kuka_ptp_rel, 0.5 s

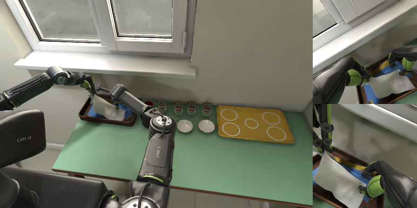R joints 75 3 -83 57 -129 56 -113, 641 74 74, -3 28 -96, 100 -1 -4, 29, tips 15 25 125, 24 69 125, 7 69 126, -10 41 66, -21 39 60. L joints 83 43 -81 80 70 -55 42, 640 198 159, 1 -22 -98, -100 5 -2, 0, tips 14 -40 126, 26 -46 124, 6 -51 127, -10 -43 56, -22 -42 51. Torso joints 382. Base. Camera -38 -289 819, 68 15 -71, 17 -98 -5

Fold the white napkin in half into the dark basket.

R: PTP_REL {A1 -1.00, A2 -3.29, A3 -0.75, A4 -4.06, A5 -0.80, A6 -1.68, A7 0.25}
R: GRIP(32.9)
R: SET_thumb({thumb_x 0.0, thumb_y -1.0, thumb_z 0.0})
R: SET_index({index_x 0.0, index_y 1.0, index_z 0.0})
R: SET_middle({middle_x 0.0, middle_y 1.0, middle_z 0.0})
